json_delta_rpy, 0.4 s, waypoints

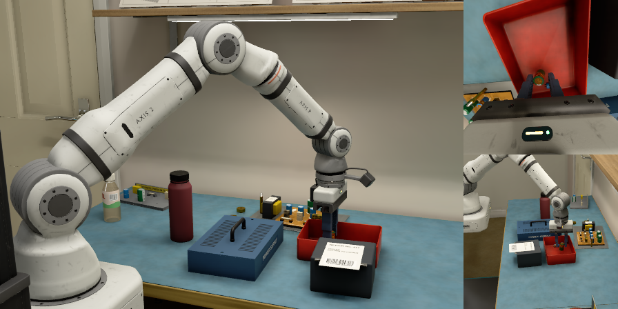R 564 -375 40, 0 -1 -100, -100 10 -1, 31. Base. Camera -681 -627 546, 90 36 -24, 37 -93 -2

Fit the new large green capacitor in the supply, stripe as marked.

{"arm": {"position": {"x": 0.4, "y": 2.3, "z": 35.4}, "rotation": {"roll": -0.1, "pitch": -0.1, "yaw": -0.5}}, "base": {"forward": 0.1, "left": 0.0, "turn_left": 0.0}}
